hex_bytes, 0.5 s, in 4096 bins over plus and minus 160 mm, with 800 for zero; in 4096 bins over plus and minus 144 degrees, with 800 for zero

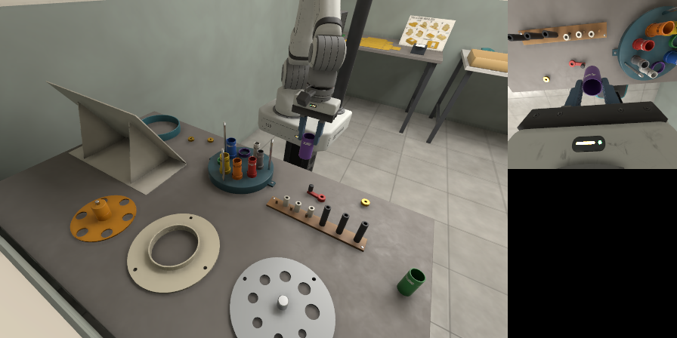R 173 365 597, 0 100 0, -86 0 52, 35. Base. Camera 578, 3 63 77, 100 -5 0

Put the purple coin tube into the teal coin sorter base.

72CD7262B801805962FF1800800800
